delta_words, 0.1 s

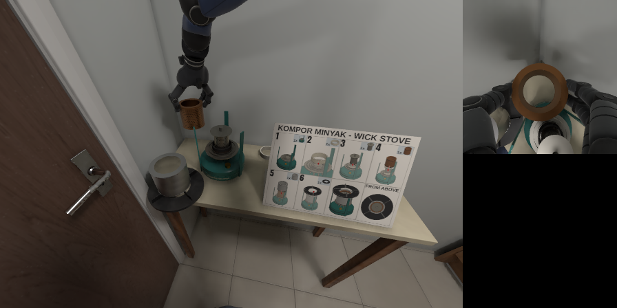R -167 274 638, -27 90 35, 80 1 60, 91, tips 0 -58 176, 15 55 178, -15 56 178. Base. Head 8 40. Camera 535, 0 65 76, 100 0 0

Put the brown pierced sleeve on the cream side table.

R left 19 down 49 away 14 ccw 3 close 15t500532495i500475497m500473497 B500500500
